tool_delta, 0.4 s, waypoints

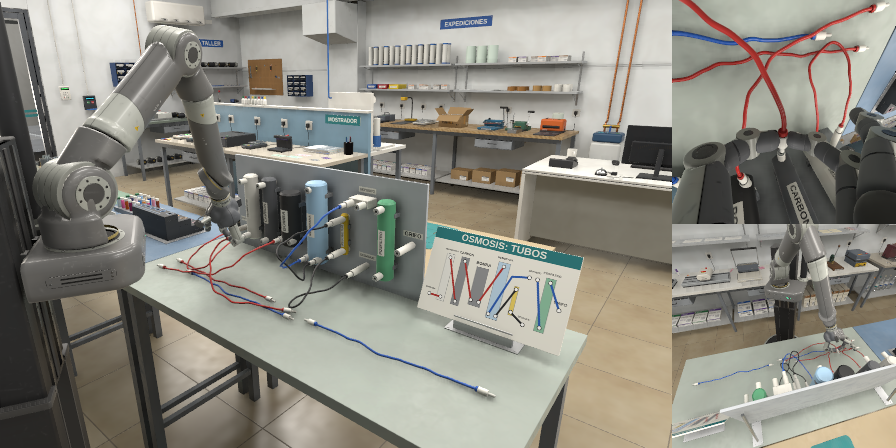R -367 532 1465, -3 88 48, -66 -37 65, 6, tips 0 -17 157, 30 94 176, 0 12 160, -30 94 176. Base. Camera 670, 0 31 95, 100 1 0

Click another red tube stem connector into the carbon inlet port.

R450496577492503494494t500521486i500500500m500466473r500500500 B500500500
